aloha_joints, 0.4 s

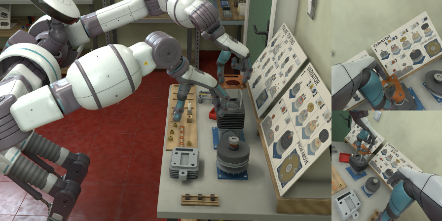R joints -11 105 68 101 100 -70 7, 719 -445 286, 0 0 -100, 94 34 0, 111, tips 21 -8 153, 30 124 155, 6 124 155. L joints 146 13 -93 81 75 -79 72, 854 -144 257, 0 -4 -100, -100 -1 0, 41, tips 21 -14 153, 22 -96 155, 9 -55 79. Torso joints 275. Base. Camera 686 -1513 896, -5 87 -49, 100 5 -1
[2.552, 0.223, -1.623, 1.419, 1.305, -1.386, 1.251, 0.35, 0.021, -0.014, 0.153, 0.022, -0.096, 0.155, 0.009, -0.055, 0.079, -0.193, 1.841, 1.188, 1.770, 1.749, -1.220, 0.124, 0.93, 0.021, -0.008, 0.153, 0.030, 0.124, 0.155, 0.006, 0.124, 0.155, 0.275, 0.000, 0.000, 0.000]

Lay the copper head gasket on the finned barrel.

[2.538, 0.228, -1.625, 1.430, 1.293, -1.377, 1.262, 0.22, 0.022, -0.026, 0.152, 0.023, -0.084, 0.154, 0.009, -0.055, 0.079, -0.193, 1.842, 1.188, 1.771, 1.749, -1.221, 0.125, 0.93, 0.021, -0.007, 0.154, 0.030, 0.124, 0.155, 0.006, 0.124, 0.155, 0.275, 0.000, 0.000, 0.000]
